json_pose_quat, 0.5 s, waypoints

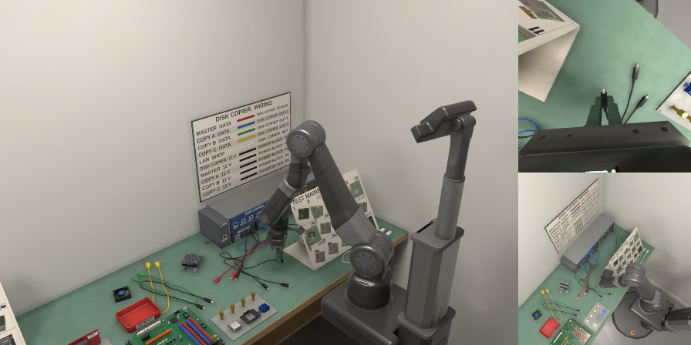R 441 68 68, -3 4 -100, -60 80 5, 10. Base. Camera -664 1061 1189, 69 -57 -44, -65 -76 -4
{"arm": {"position": [0.441, 0.068, 0.068], "rotation": [0.006, 0.318, -0.948, -0.022], "gripper": 0.010}, "base": [0.000, 0.000, 0.000]}

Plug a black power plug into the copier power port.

{"arm": {"position": [0.531, 0.032, 0.105], "rotation": [0.001, 0.554, -0.833, -0.003], "gripper": 0.000}}
